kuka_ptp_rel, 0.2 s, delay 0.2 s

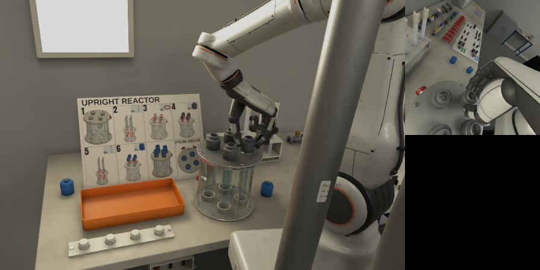R joints -32 -1 121 -62 99 101, 431 85 229, 1 0 -100, 2 -100 0, 32, tips 20 39 176, 33 94 178, 9 92 178, -14 57 87, -30 57 78. Torso joints 494. Base. Camera -405 374 642, 89 -16 -42, -15 -99 7

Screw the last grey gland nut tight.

PTP_REL {A1 4.59, A2 4.74, A3 -5.89, A4 4.35, A5 8.13, A6 9.19}
GRIP(17.7)
SET_ring({ring_x -0.1, ring_y 0.7, ring_z -2.3})
SET_little({little_x -0.6, little_y 0.9, little_z -1.9})
